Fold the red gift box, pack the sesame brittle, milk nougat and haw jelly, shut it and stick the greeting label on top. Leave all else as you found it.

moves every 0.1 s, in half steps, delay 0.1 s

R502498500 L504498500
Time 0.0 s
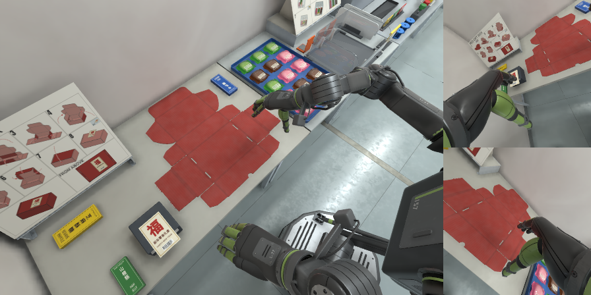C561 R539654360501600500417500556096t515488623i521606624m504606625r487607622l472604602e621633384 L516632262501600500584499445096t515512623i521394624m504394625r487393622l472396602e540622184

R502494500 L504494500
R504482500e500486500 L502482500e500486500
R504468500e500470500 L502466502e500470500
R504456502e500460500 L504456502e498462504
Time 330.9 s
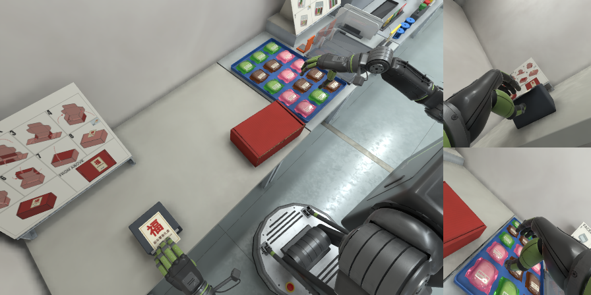C561 R587663416473595516420469550073t515503624i521591626m504591625r488591622l473592608e686650371 L460686269437542565529591469032t515476624i521430625m504430625r487429621l473428609e565669212

Lt500498500i500502500m500502500r500502500l500502500
Lt500496500i500504500m500505500r500505500l500505500
Li500504500
Lt500496500i500504500m500505500r500505500l500505500
Lt500497500i500504500m500505500r500505500l500505500
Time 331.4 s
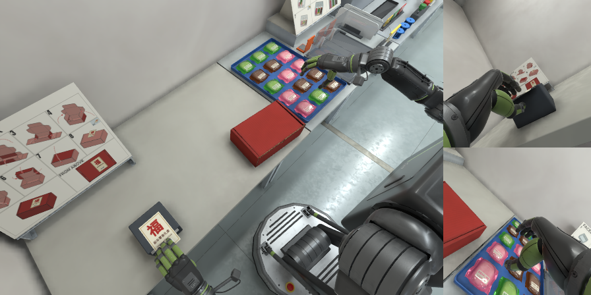C561 R587663416473595516420469550073t515503624i521591626m504591625r488591622l473592608e686650371 L460686269437542565529591469025t515473624i521433625m504434625r487433621l473432609e565669212

Lt500497500i500504500m500505500r500505500l500505500
Lt499497500i500505500m500505500r500505500l500505500
Lt499496500i500505500m500505500r500505500l500505500
Lt500496500i500505500m500505500r500505500l500505500
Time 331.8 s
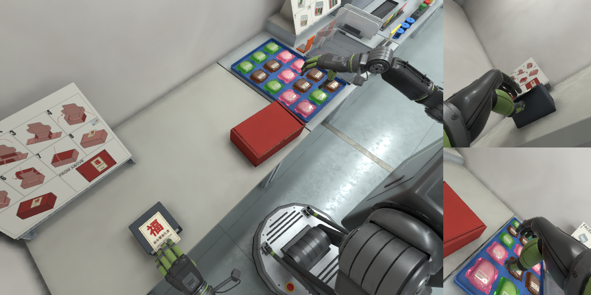C561 R587663416473595516420469550073t515503624i521591626m504591625r488591622l473592608e686650371 L460686269437542565529591469016t515470624i521438625m504440625r487439621l473438609e565669212

Lt500496500i500505500m500503500r500505500l500505500
Lt500496500i500505500m500499500r500505500l500505500
Lt500496500i500505500r500505500l500505500
Lt500495500i500501500l500503500
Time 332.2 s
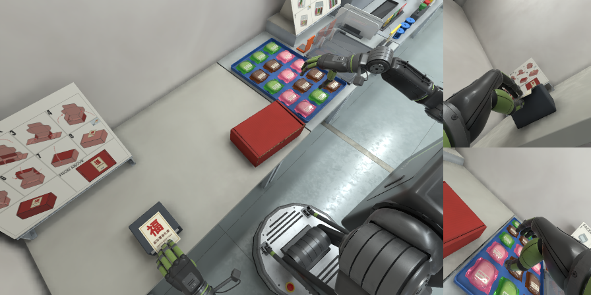C561 R587663416473595516420469550073t515503624i521591626m504591625r488591622l473592608e686650371 L460686269437542565529591469007t515465624i521444626m504442626r487446622l473444609e565669212

Lt500494500
Lt500495498i499505498m500502499r500502500l500501500
Lt501493498i499508498m500503499
Lt501493497i499509497
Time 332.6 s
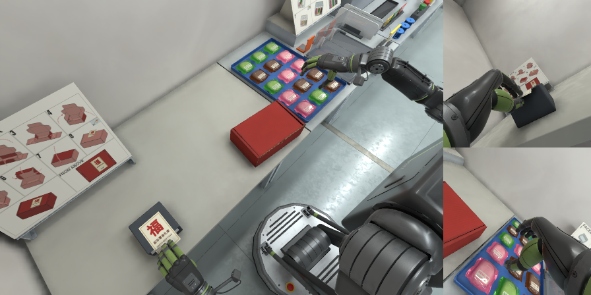C561 R587663416473595516420469550073t515503624i521591626m504591625r488591622l473592608e686650371 L461686268437542565529591469006t515463625i521443626m504441625r487449622l473447609e566669212

Lt501493498i500509497m500503499r500501500l500501500
hold
Li499509497
Lt501493498i499510497
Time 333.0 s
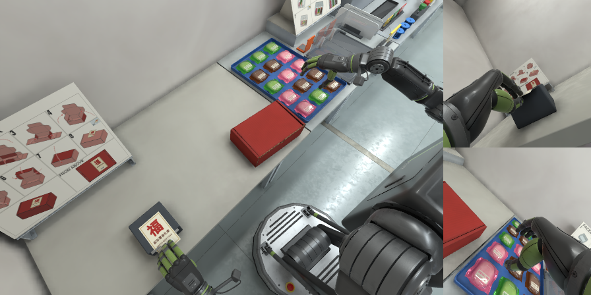C561 R587663416473595516420469550073t515503624i521591626m504591625r488591622l473592608e686650371 L460686268437542565529591470001t515461624i522445626m504444625r487451622l472448609e565669212

Lt501492497m500502499
Lt501491497i499511496m500503499
Lt501491497
Lt501490497i499512495
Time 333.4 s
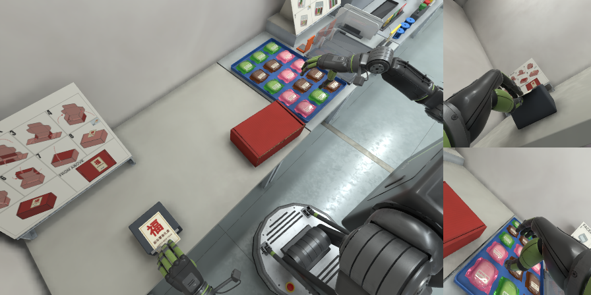C561 R587663416473595516420468550073t515503624i521591626m504591625r488591622l473592608e686650371 L460686268437542565529591470000t515459623i521445626m504445624r487451622l472449609e565669212

Lt501489496i499512495m500503499
Li499513495
Lt501489496
L496496506
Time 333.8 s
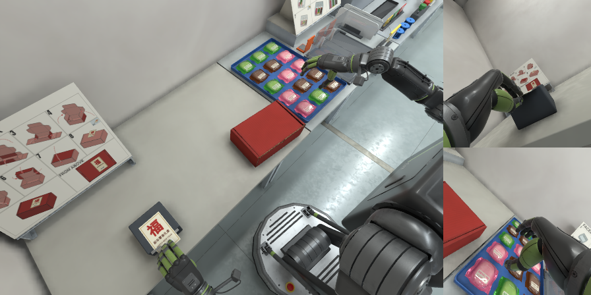C561 R587663416473595516420468550073t515503624i521591626m504591625r488591622l473592608e686650371 L460686268437542565529591470000t515458623i521446626m504445625r487451622l472449609e565669212

L489484512m501504498
L485476515
L483472517i499512495
L483466517
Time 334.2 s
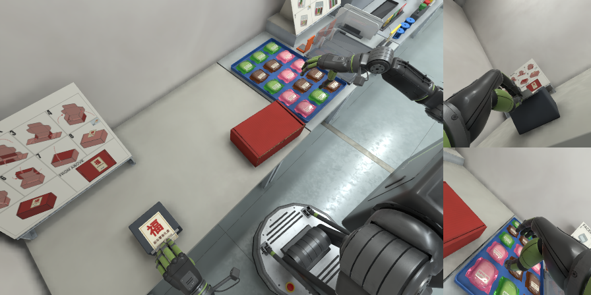C561 R587662416473595516420468550073t515503624i521591626m504591625r488591622l473592608e686650371 L459683270437542565529591469000t515458623i521447626m504446624r487451622l472449609e565668211

L481464519
L485462515
L490454510
L494448508
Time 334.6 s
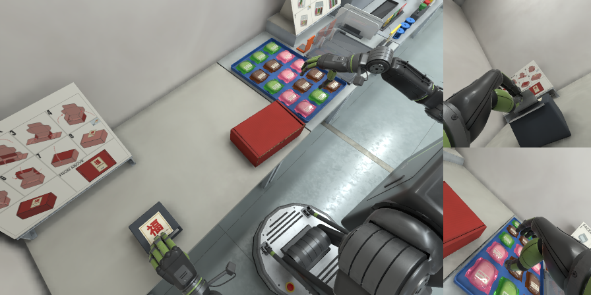C561 R587663416473595516420469551073t515503624i521591626m504591625r488591622l473592608e686650371 L456675273437543565529590469000t515458623i521448626m505446624r487451622l472449609e561667208

L494446506
L496448506
L496444504t502488495i499510496r500501500l500501500
L500442498
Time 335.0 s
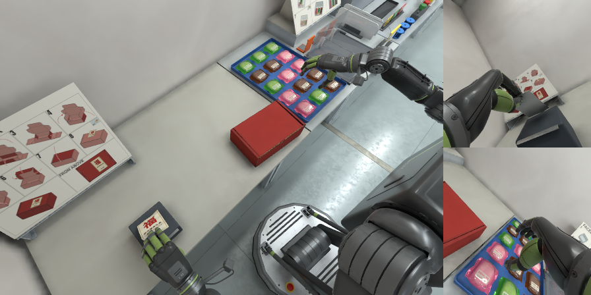C561 R587663416473595516420469550073t515503624i521591626m504591625r488591622l473592608e686650371 L455664275437543565529590469000t515459623i521449625m505446624r487451622l472449609e558663204

L508440492
L508454492
L504480496
hold
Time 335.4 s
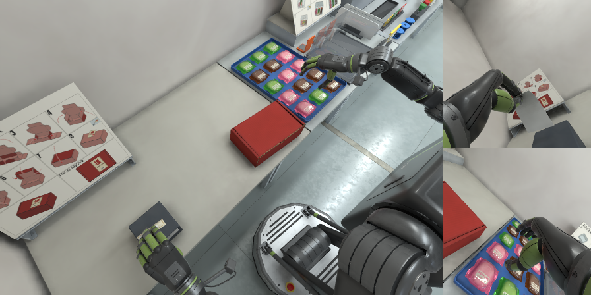C561 R587663416473595516420469550073t515503624i521591626m504591625r488591622l473592608e686650371 L456652274437543565530590469000t515459623i521449625m505446624r487452622l472449609e557657197

L500500500502500500500
hold
L500500502
L513496531498502500500
